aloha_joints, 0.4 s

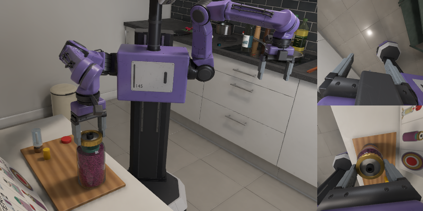R joints 117 17 61 47 84 114 -53, 643 -191 186, 0 0 -100, 64 -77 0, 75. L joints 167 -14 -56 99 51 -103 -24, 343 476 314, 0 0 -100, 0 -100 0, 94. Torso joints 629. Base. Camera 1463 -9 687, -91 3 -42, 1 100 6
[2.916, -0.241, -0.976, 1.724, 0.886, -1.804, -0.422, 1.00, 2.035, 0.298, 1.066, 0.824, 1.472, 1.997, -0.926, 0.80, 0.629, 0.000, 0.000, 0.000]

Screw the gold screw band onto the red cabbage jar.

[2.916, -0.241, -0.976, 1.722, 0.887, -1.805, -0.420, 1.00, 2.024, 0.311, 1.092, 0.840, 1.448, 1.990, 0.089, 0.69, 0.629, 0.000, 0.000, 0.000]
